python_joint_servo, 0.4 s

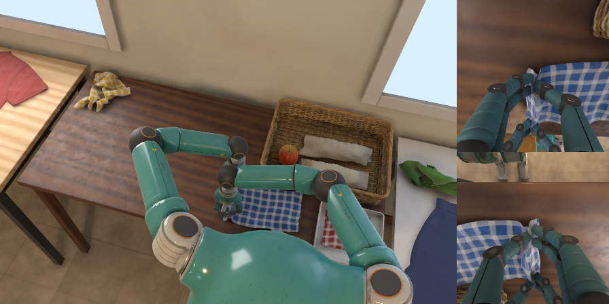R joints 96 -2 -88 72 83 -75 3, 329 192 799, 0 0 -100, -4 100 0, 0, tips 0 -11 146, 12 6 147, -12 4 147. L joints 84 59 -89 105 -98 68 -24, 439 193 801, 0 -1 -100, 1 -100 1, 0, tips 0 9 146, 12 -6 147, -12 -6 147. Torso joints 468. Base. Camera -289 40 2050, 56 14 -81, 26 -96 2
right.servo_j([1.682, -0.040, -1.535, 1.263, 1.443, -1.315, 0.056])
right.gripper.move(0.000)
right.move_thumb(0.000, -0.011, 0.146)
right.move_index(0.012, 0.006, 0.147)
right.move_middle(-0.012, 0.004, 0.147)
left.servo_j([1.458, 1.036, -1.548, 1.835, -1.719, 1.179, -0.417])
left.gripper.move(0.000)
left.move_thumb(0.000, 0.009, 0.146)
left.move_index(0.012, -0.006, 0.147)
left.move_middle(-0.012, -0.006, 0.147)
torso.move(0.468)
base.move(0.000, 0.000, 0.000)

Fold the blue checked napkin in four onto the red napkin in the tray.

right.servo_j([1.677, -0.040, -1.539, 1.262, 1.439, -1.311, 0.055])
right.move_thumb(0.000, -0.002, 0.142)
right.move_index(0.012, 0.000, 0.144)
right.move_middle(-0.012, -0.002, 0.145)
left.servo_j([1.451, 1.025, -1.551, 1.828, -1.728, 1.173, -0.412])
left.move_thumb(0.000, 0.000, 0.143)
left.move_index(0.012, 0.001, 0.145)
left.move_middle(-0.012, 0.001, 0.145)
